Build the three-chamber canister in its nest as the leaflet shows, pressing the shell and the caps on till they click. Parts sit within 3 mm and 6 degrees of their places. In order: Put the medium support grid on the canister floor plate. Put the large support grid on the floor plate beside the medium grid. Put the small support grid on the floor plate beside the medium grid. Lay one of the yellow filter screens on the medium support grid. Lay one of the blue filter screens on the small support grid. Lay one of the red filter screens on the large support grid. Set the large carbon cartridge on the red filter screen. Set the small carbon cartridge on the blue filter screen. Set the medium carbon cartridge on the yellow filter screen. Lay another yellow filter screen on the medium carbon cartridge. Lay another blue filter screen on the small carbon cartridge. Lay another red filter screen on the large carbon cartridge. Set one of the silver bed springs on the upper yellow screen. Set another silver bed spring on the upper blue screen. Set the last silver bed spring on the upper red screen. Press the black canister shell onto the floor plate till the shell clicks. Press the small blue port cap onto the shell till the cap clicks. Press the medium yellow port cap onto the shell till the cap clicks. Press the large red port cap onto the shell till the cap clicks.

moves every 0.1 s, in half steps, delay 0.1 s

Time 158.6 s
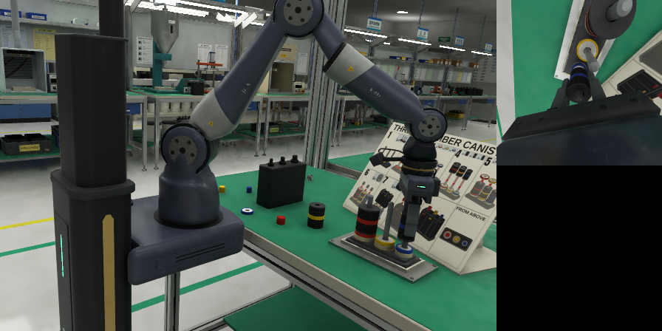C514 R592577448501600499522501598034e525468461

R500512500
hold
R498500501
hold
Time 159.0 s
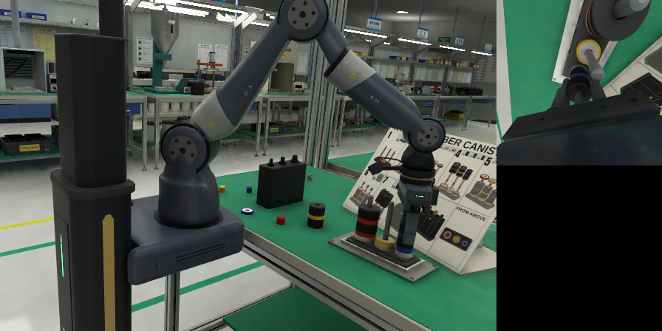C514 R592580448501600499522501598034e527470460

hold
R500498500500500500513
hold
hold
hold
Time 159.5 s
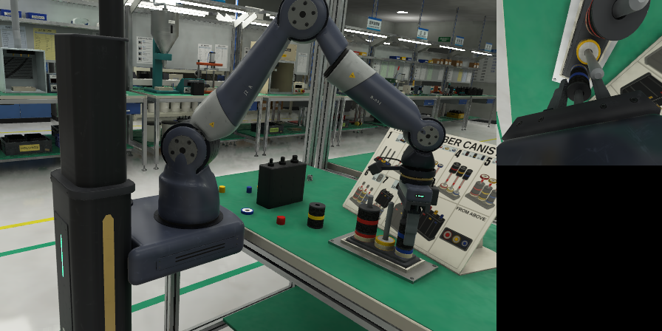C514 R592580448501600499522501598047e527470460

R498498501
R498486501
R498470501
R500446500
R498426501
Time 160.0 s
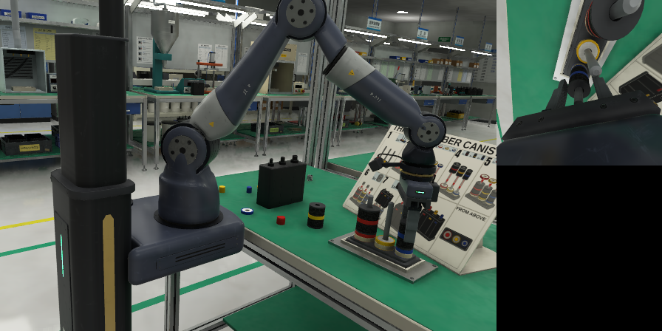C514 R592577448501600499522501598047e525468461

R495412504
R487408512
R465434538500502500500
R443464565500506500511
